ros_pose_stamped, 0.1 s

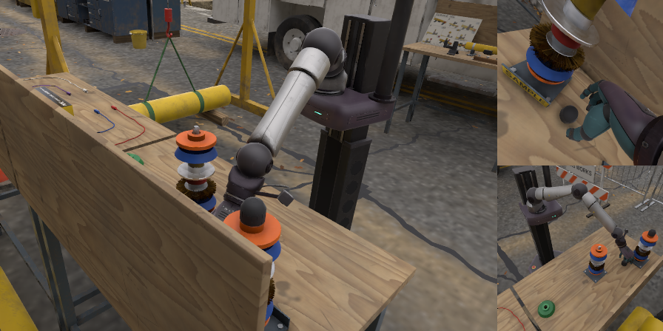R 683 399 58, 0 -1 -100, 93 36 0, 49, tips 15 3 124, 15 90 126, 6 44 74, -10 40 65, -21 39 59. Base. Camera 1011 939 653, -50 -72 -48, -84 54 6
pose: {position: {x: 0.6834, y: 0.3986, z: 0.0577}, orientation: {x: 0.568, y: 0.823, z: -0.002, w: 0.002}}
gripper: {position: 0.0488}
thumb: {thumb_x: 0.0150, thumb_y: 0.0031, thumb_z: 0.1244}
index: {index_x: 0.0151, index_y: 0.0901, index_z: 0.1257}
middle: {middle_x: 0.0064, middle_y: 0.0438, middle_z: 0.0737}
ring: {ring_x: -0.0096, ring_y: 0.0402, ring_z: 0.0655}
little: {little_x: -0.0211, little_y: 0.0387, little_z: 0.0593}
base: {forward: 0.0000, left: 0.0000, turn_left: 0.000}

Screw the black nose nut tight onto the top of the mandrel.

pose: {position: {x: 0.6839, y: 0.3988, z: 0.0435}, orientation: {x: 0.568, y: 0.823, z: -0.002, w: 0.002}}
gripper: {position: 0.0377}
thumb: {thumb_x: 0.0150, thumb_y: 0.0151, thumb_z: 0.1244}
index: {index_x: 0.0151, index_y: 0.0801, index_z: 0.1258}
middle: {middle_x: 0.0064, middle_y: 0.0438, middle_z: 0.0738}
ring: {ring_x: -0.0097, ring_y: 0.0403, ring_z: 0.0652}
little: {little_x: -0.0208, little_y: 0.0386, little_z: 0.0589}
base: {forward: -0.0002, left: -0.0001, turn_left: 0.000}
